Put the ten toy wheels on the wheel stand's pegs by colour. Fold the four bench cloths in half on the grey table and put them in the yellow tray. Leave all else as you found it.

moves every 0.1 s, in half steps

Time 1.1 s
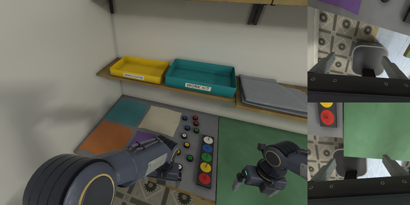C538 R591654314500600500599500484110e614557250 L508663325500600500599500485110e474557273

R501500497 L501500497
B500503499
B501510497
B502521494
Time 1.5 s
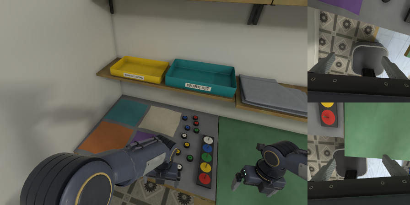C538 R589654315500600500599500484110e612557250 L507663325500600500599500484110e472557274

B503532492
B504541489
B505548487
R506502498 L506500498 B506557485
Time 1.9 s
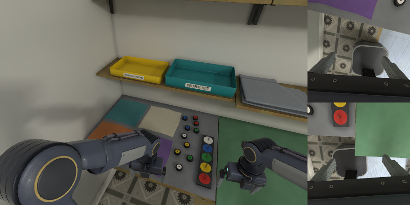C538 R574654318500600500598500480110e597557252 L492663331500600500598500481110e458557280

B507561484
B507567482
B507568482
B508567482
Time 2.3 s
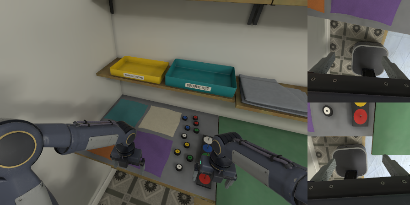C538 R553655323500600500597500475110e572557256 L472663341500600500597500475110e434557291

B507567482
B506563483
B506559484
B506552486
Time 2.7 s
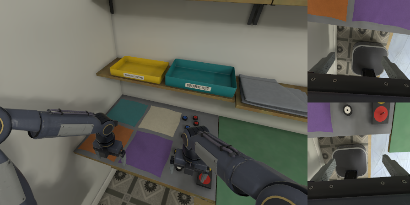C538 R531655330500600500596500471110e547557262 L451663351500600500596500471110e412557304

B505546488
B504535491
B503527492
B501516495
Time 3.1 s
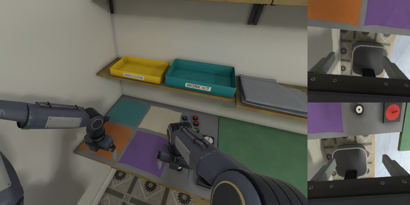C538 R521655334500600500595500468110e533557266 L441663358500600500595500468110e399557312

hold
hold
hold
hold
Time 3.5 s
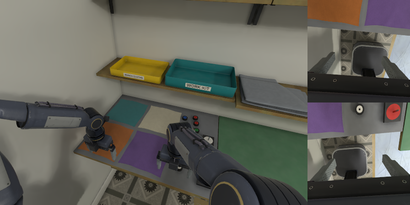C538 R521655333500600500595500468110e532557266 L441663357500600500595500468110e398557312

hold
hold
hold
L502496499504500498500
L506492500509500496500
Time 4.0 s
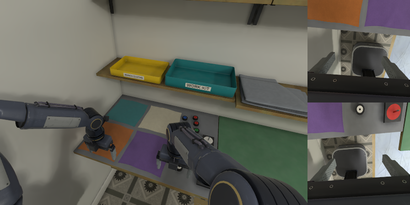C538 R520655333500600500595500468110e532557266 L442663358501600502595500468110e397557312

L512486502515502494500
L515480505520502492500
L518474506527502491500
L522472506530500489500
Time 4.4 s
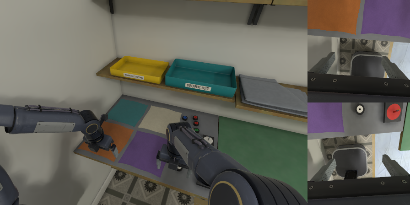C538 R520655333500600500595500468110e532557266 L445658359507598518594500467110e395555306

L525472507532502489500
L523472508531502487500
L522470506531502487500
L522468506531502487500
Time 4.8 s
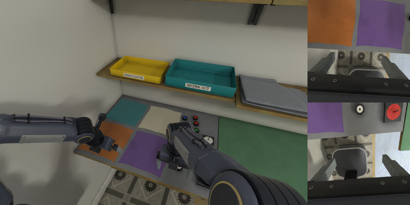C538 R520655333500600500595500468110e532557266 L450652361516590540594499465110e391553299

L522468506532502489500
L522468506530502489500
L524468505531502487500
L522468506531502487500
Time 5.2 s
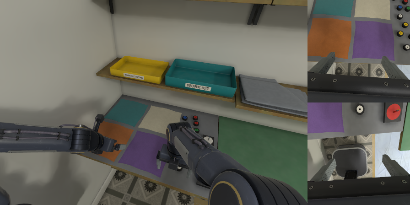C538 R520655333500600500595500468110e532557267 L455646362524577559593499464110e389553294

L521468504532502489500
L521466504532500489500
L523466503531502487500
L522466506530502488500
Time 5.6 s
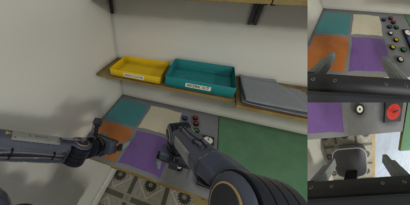C538 R520655333500600500595500468110e532557267 L460639364530560574593500462110e389552293

L519468505528502488500
L518472501524502490500
L513478501518500492500
L509486501513500495500
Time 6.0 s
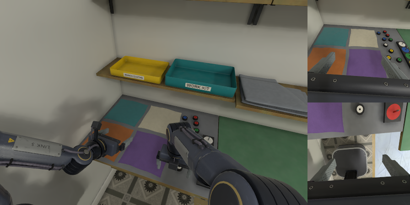C538 R520655333500600500595500468110e532557267 L463634365534545582592500462110e392552295

hold
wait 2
L499498498
B501500500
B508500500
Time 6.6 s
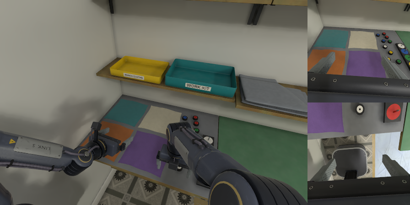C538 R521655333500600500595500468110e532557267 L463634365535544583592500462110e392552295

B521500500
B535500501
B548500501
B555500501
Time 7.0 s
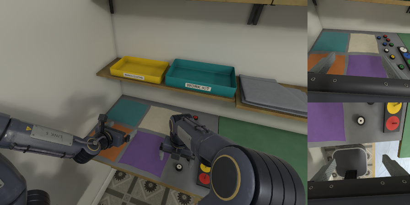C538 R525655346500600500595500468110e536557279 L467634377535544583592500462110e396552308

B560500500
B559500501
B553500501
L497496493 B545500501
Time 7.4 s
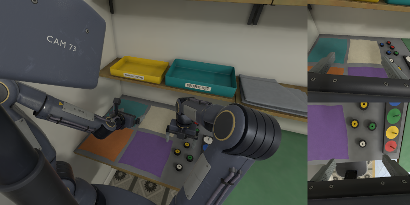C538 R532655370500600500595500468110e544557303 L475634401534544583592500462110e404552331

B533500500
B518500500
hold
hold
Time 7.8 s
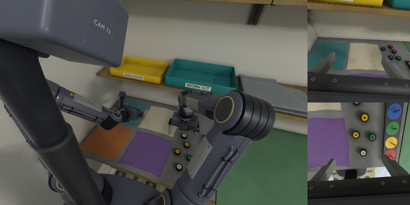C538 R535655379500600500595500468110e547557311 L478634410534544583592500462110e407552339

hold
hold
hold
hold
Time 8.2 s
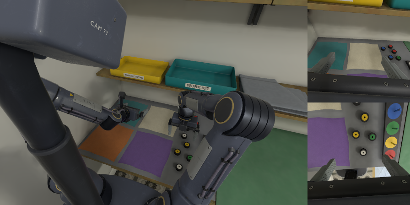C538 R535655379500600500595500468110e547557312 L478634409534544583592500462110e407552339

hold
R500508494504500498460
R500522489509500496460
R499538483516500496460
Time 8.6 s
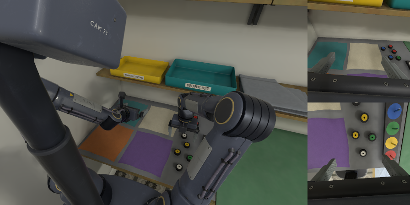C538 R535657378501600503595500468100e547556311 L478634409534544583592500462110e407552339

R500550478521500493460
R502564473527500491470
R504568472528502490500
R500560474525500492500
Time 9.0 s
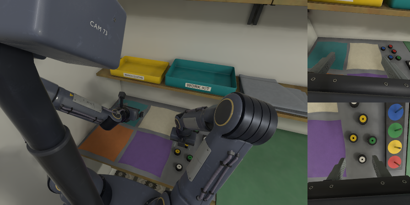C538 R536670373507598521595500468056e545556309 L478634409534544583592500462110e407552339

R498544479519500494500
R499538483517500493500
R502536484515500494500
R502526488513500495500e442498533
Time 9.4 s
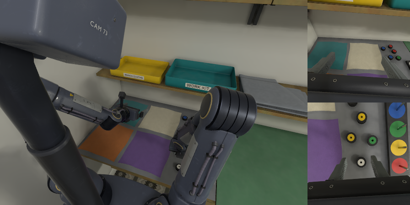C538 R536679369512594533595499468056e536555315 L478634409534544583592500462110e407552339

R499520487e463502526
R498518486504500498500e504508520
R500516489508500499500e537512515
R501516493510502498500e548516517
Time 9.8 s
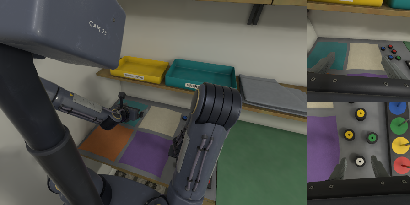C538 R536684367513592537595499468056e536556319 L478634409534544583592500462110e407552339

R500514496510502498500e544518516
R501516491507500497500e540522522
R501518491509500496500e538524528
R498514494508500499500
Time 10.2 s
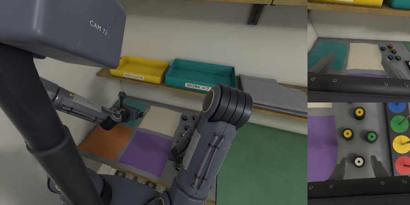C538 R536687365515589543595499467056e544561324 L478634409534544583592500462110e407552339

hold
hold
hold
hold
R501500497
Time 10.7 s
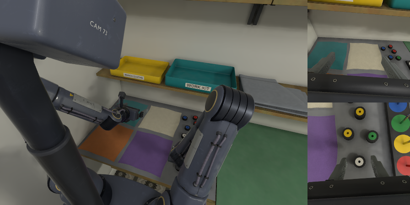C538 R536688365515588544595500467056e546562325 L478634409534544583592500462110e407552339

R499504498
R499508498
R499510498
R499512498
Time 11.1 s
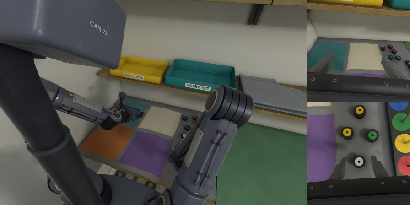C538 R536690365515588544595500467056e547563328 L478634409534544583592500462110e407552339

R499512498
R500510500
R500510500e515514511
R499510498e517514510
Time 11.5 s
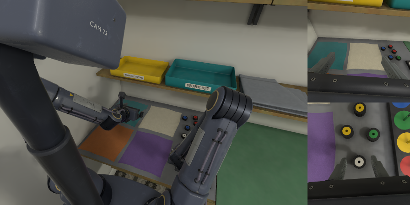C538 R536693365515588544595500467056e549566331 L478634409534544583592500462110e407552339

R501510497e515514511
R499510498e512514514
R499510498e512516514
R500510500e514516512
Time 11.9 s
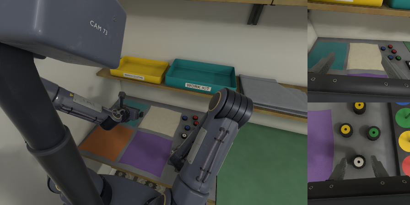C538 R536695365515588544595500467056e552569333 L478634409534544583592500462110e407552339

R500510500e514516512
R499510498e512516512
R499510498e511516511
R499510498e513516510
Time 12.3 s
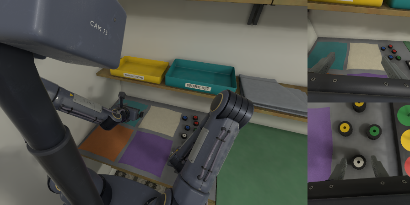C538 R536698365515588544595500467056e555573336 L478634409534544583592500462110e407552339

R500510500e513516510
R500510500500498500500e513516510
R499512498e513518510
R499510498e513518510
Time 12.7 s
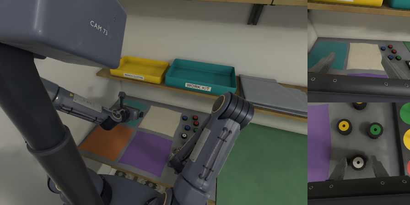C538 R536700365515588544595500468056e557576338 L478634409534544583592500462110e407552339

R499506498e509512507
Re505506502
hold
hold
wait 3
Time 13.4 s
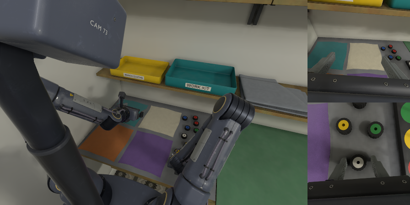C538 R536701365515588544595500468056e559578339 L478634409534544583592500462110e407552339

R499498498
hold
hold
R499498498500500500472
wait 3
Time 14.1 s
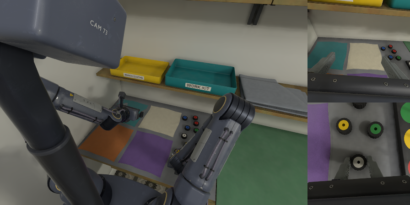C538 R536701365515588544595500468037e559577338 L478634409534544583592500462110e407552339

hold
hold
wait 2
R500488500e503492486
R500472500e504478468
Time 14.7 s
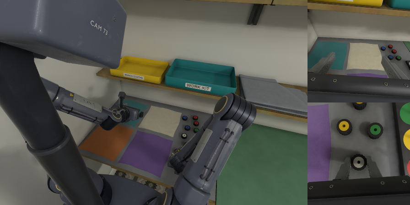C538 R536699365515588544595500468037e559577337 L478634409534544583592500462110e407552339

R499452498e490454446
R502436499
R516428513499500498500
R533432527
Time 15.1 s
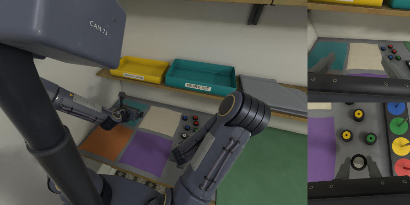C538 R538686367515588544595499468037e554564322 L478634409534544583592500462110e407552339

R551454548
R563480558
R572494563
R570498559502500499500e491506525
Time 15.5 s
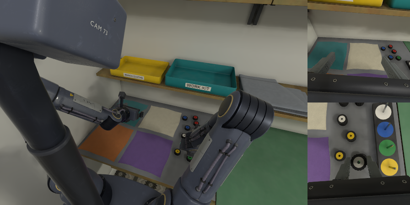C538 R552682380515589544595500468037e551561317 L478634409534544583592500462110e407552339

R564498554e482506534
R558496550e482508534
R554496547e517516519
R558496550e559530501
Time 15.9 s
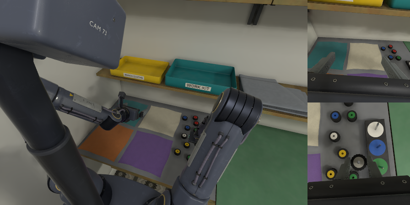C538 R565682391516588544595499468037e550563323 L478634409534544583592500462110e407552339

R565498551
R567498557
R569498560
R564498555
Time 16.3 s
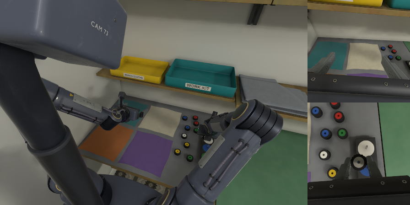C538 R579682403515588544595500468037e566572323 L478634409534544583592500462110e407552339

R554498547
R535504531
R518510516
R509508505
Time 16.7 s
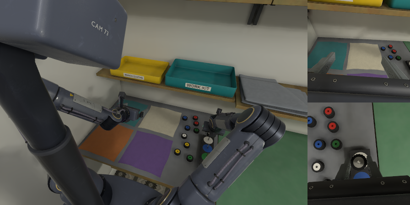C538 R586683409515588544595500468037e572578325 L478634409534544583592500462110e407552339

hold
R499498498
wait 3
R499500498
R500502500501500502500
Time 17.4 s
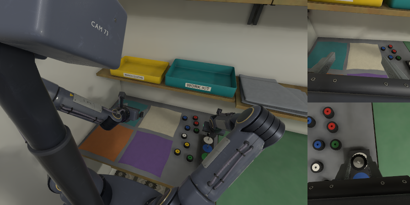C538 R586684409515588545595500468037e572579326 L478634409534544583592500462110e407552339

R500506500
R500508500
R499510498
R497510499
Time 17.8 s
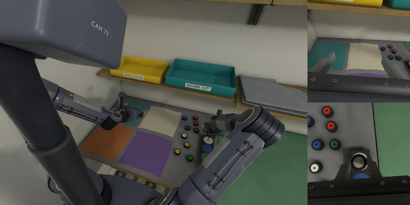C538 R586686410515588545595501468037e573580326 L478634409534544583592500462110e407552339

R497510499
R497508499
R499508498
R499510498
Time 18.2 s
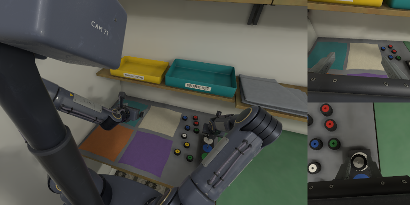C538 R586688410515588545595500468037e573581328 L478634409534544583592500462110e407552339

R500510500
R500510500
R499510498
R497510497
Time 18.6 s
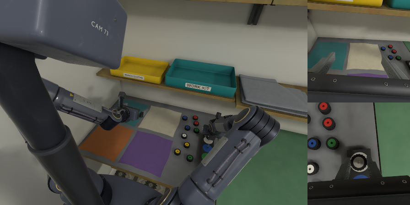C538 R586691410515588545595501468037e573582329 L478634409534544583592500462110e407552339

R497510499
R499510498
R499510498
R497510499
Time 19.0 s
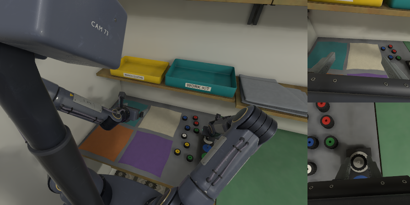C538 R586693410514588545595501468037e572583331 L478634409534544583592500462110e407552339

R497510499
R499508498
R499508498
R499508498498500501500
